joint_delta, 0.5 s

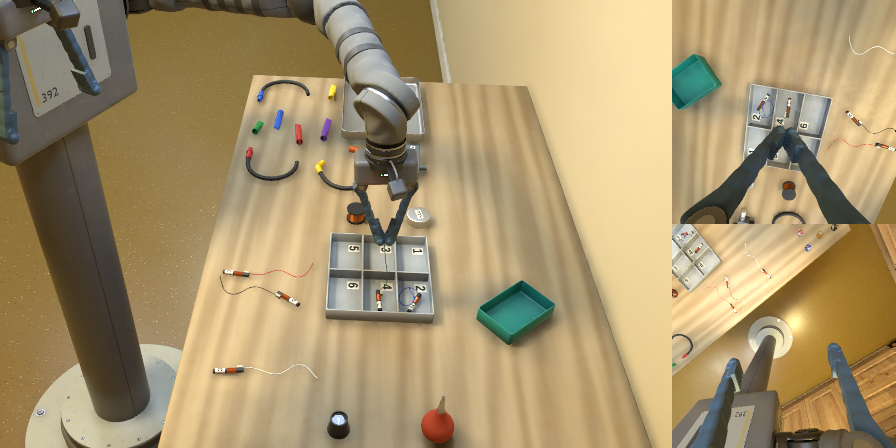R joints 129 52 -83 119 -103 141 -160, 330 -220 457, 0 0 -100, 1 -100 0, 124. L joints 94 18 -102 64 -112 94 -45, 674 112 150, 8 -2 -100, -88 -47 -6, 0. Camera 1040 -730 944, -37 67 -64, 86 50 3

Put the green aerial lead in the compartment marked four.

L488497502537488487548500
